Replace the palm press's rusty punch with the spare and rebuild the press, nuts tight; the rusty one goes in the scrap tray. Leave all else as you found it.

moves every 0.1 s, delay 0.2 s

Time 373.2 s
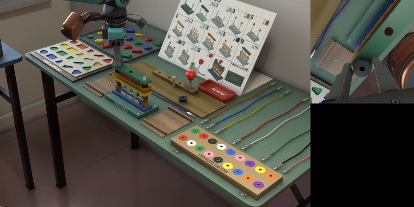C532 R471675593500600499484499401036

R499499499501569500500
R500499499501569500500
R500499499501569500500
R500499499500570499500
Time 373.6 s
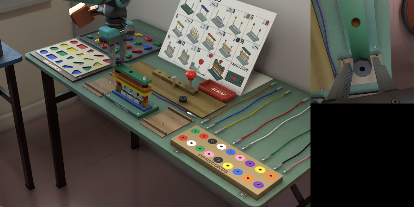C532 R471675593500600500419500442036

R499498500500570499500
R499498500500569499500
R499498499501569499500
R500499499501569499500
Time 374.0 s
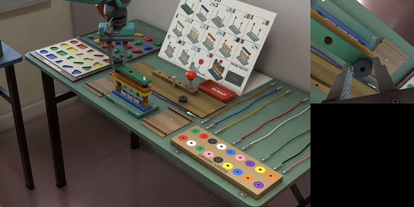C532 R471675593500600499402500518036

R500499499501569499500
R500499499500569500500
R499499499500569500500
R499499499500570500500
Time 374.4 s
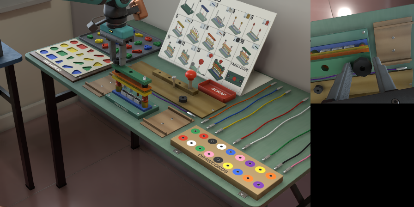C532 R471675593500600500443500582036

R499499500500569499500
R500499500500569499500
R500499499500569499500
R500499499500569500500
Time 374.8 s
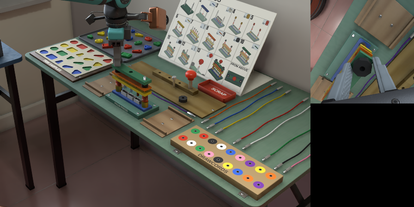C532 R471675593500600500519500598036

R499498499500570500500
R499498499500569500500
R499498499500569500500
R500499499500569500500
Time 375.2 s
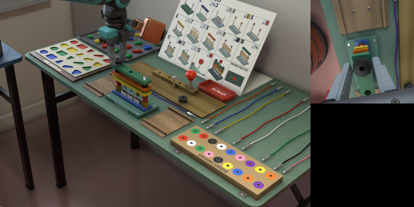C532 R471675593500600500583499555036

R500499499500566501500
R500499500500548501500
hold
hold
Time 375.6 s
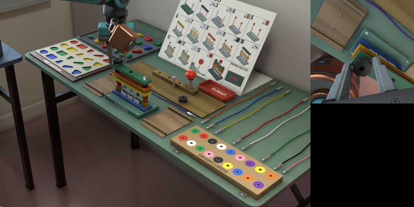C532 R471675593501600500598500481036

hold
hold
R499499499500500500479
hold
